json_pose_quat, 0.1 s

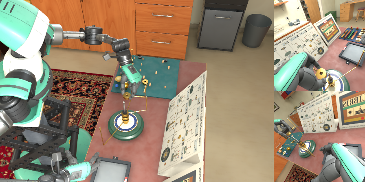R 296 -336 923, -9 88 -48, 96 -5 -27, 96, tips 15 -12 123, 21 106 124, 4 106 125, -13 107 122, -28 104 102. L 487 -80 969, -25 -26 -93, -72 70 -1, 16, tips 17 -24 124, 15 -66 125, 7 -45 63, -10 -43 56, -22 -42 51. Base. Camera 493 -870 1869, 3 67 -74, 100 -7 -2
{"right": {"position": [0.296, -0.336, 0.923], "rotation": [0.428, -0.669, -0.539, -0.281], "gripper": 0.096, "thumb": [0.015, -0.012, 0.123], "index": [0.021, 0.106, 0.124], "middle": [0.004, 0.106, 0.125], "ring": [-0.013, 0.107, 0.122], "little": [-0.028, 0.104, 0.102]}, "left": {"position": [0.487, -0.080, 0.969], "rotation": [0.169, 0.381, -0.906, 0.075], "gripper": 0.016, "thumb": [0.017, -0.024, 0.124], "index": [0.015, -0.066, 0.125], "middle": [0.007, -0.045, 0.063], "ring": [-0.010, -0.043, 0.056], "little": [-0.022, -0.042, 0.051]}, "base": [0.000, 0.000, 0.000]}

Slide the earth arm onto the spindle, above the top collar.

{"left": {"position": [0.479, -0.088, 0.969], "gripper": 0.002, "thumb": [0.018, -0.039, 0.120], "index": [0.018, -0.052, 0.121], "ring": [-0.011, -0.042, 0.056], "little": [-0.021, -0.041, 0.052]}}
